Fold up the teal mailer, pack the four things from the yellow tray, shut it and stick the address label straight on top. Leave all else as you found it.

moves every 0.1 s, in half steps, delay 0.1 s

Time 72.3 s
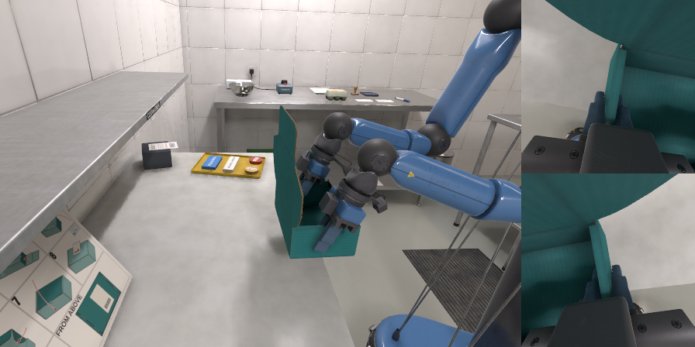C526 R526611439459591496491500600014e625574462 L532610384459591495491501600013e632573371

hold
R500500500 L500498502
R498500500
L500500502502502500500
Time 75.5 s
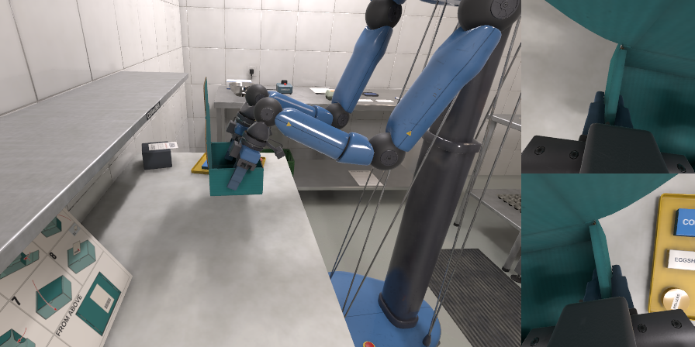C526 R472608497460591495489500599014e570575525 L479607442459591495489501599013e580573433

R513570508 L509570509
R502572500 L502572502
R498564500 L498566500
R498550500 L498550500
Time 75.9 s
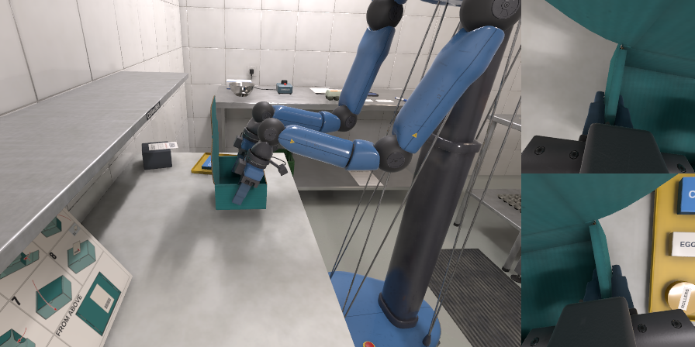C526 R477623500460591496492500600014e576577527 L482622445459591496492501600013e584575434

R500534500500500500522 L500534500500500500522
R504516501 L502516500
hold
L502502500
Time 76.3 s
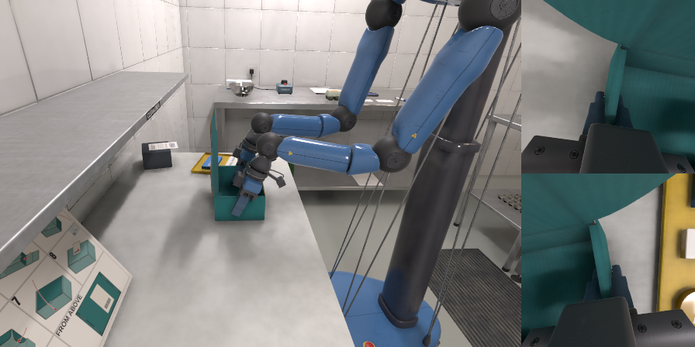C526 R476630500459591496492500600014e576577527 L481630445459591496492501600014e584575434

hold
hold
hold
hold
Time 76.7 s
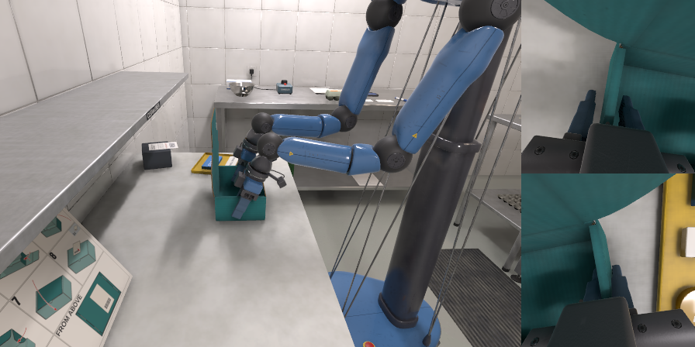C526 R477630500459591496492500600014e576577527 L482630445459591496492501600035e584575434

hold
hold
hold
hold
hold
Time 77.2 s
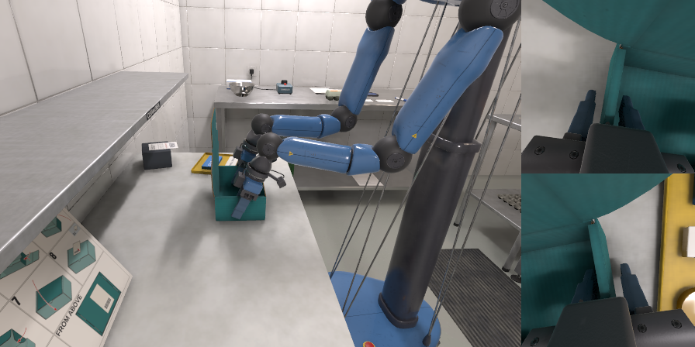C526 R477631500460591497492500600036e576577527 L482630445459591496492501600035e584575434

hold
R502498500
R506496499 L502500498
R506496499
hold
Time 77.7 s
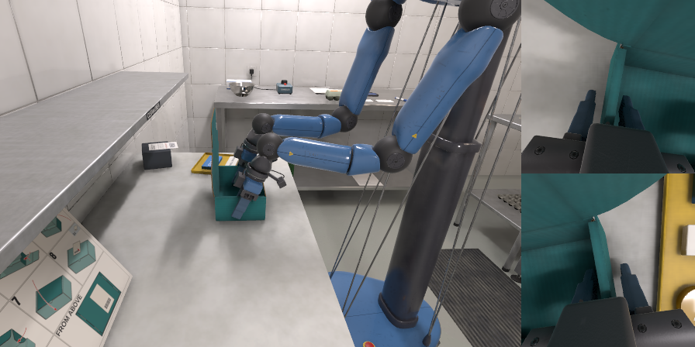C526 R478631500460591497492500600036e577577527 L482631445459591496492501600035e584575434

hold
hold
R516460500 L520456501500500500505
R534422504 L538414501
R541410511 L542398500
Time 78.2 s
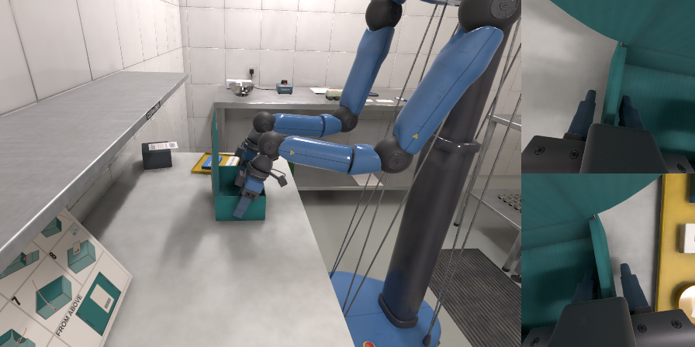C526 R479627500460591497492500600036e578578528 L483627445459591496492501600035e586575433

R536416519502496500500 L537402493502498500500
R519442525507478495500 L522418485517490492500
R502474529511460489539 L505436476532482484500
R490492533514454486500 L492446469541478479500
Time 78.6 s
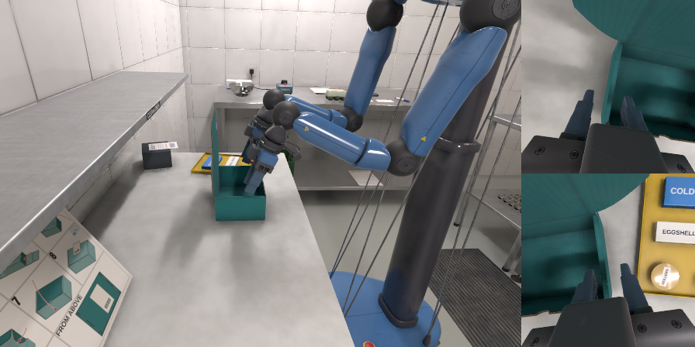C526 R486610503461592496485498599036e582579529 L491606443461592500489495599040e589576432

R487498539516452486500 L489448464543476479500
R487498541514450488500 L489446462541476479500
R488496543514452488500 L491446460541476479500
R490498545516452488500 L491444460541476481500
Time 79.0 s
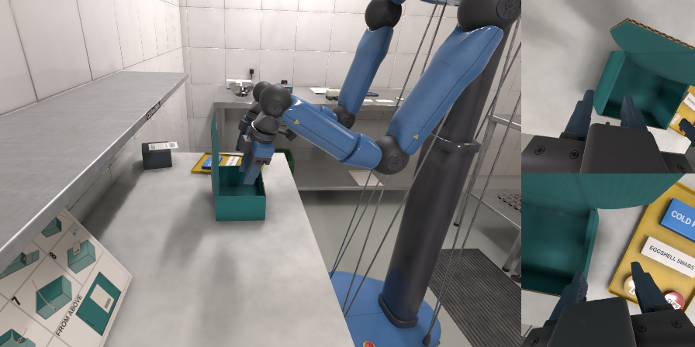C526 R483609512472596493449492586071e575577530 L489594436473593524469468590040e578572426

R488498543516450488500 L491446462541476481500
R485500540514452488500 L489450464541476481500
R481502540514452488500 L484452468541476481500
R474506545512456487500 L481456479541478481500
